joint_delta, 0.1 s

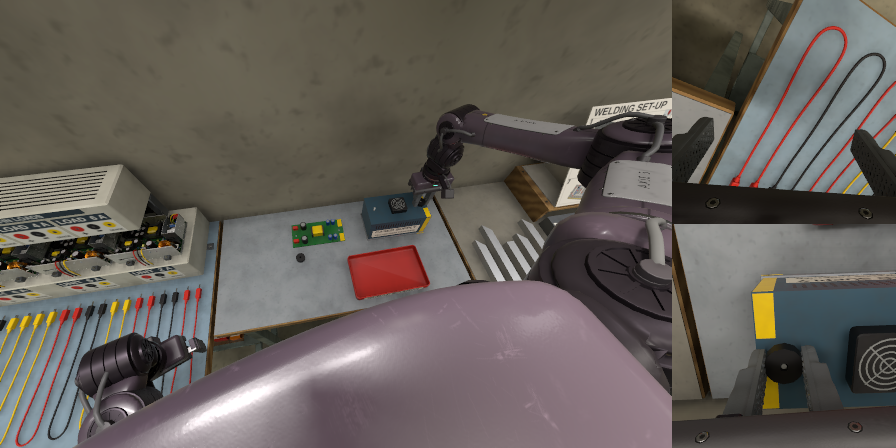R joints 73 70 -96 80 -67 -2 111, 451 -468 116, 0 0 -100, 19 98 0, 27. L joints -40 11 2 137 12 -92 5, 278 289 132, 10 15 -98, -18 97 13, 110. Torso joints 870. Base. Camera 116 -29 747, 49 -21 -85, -39 -92 0

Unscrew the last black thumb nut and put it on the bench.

R514497481499502504234491 L501500500500500499500500 B500500500
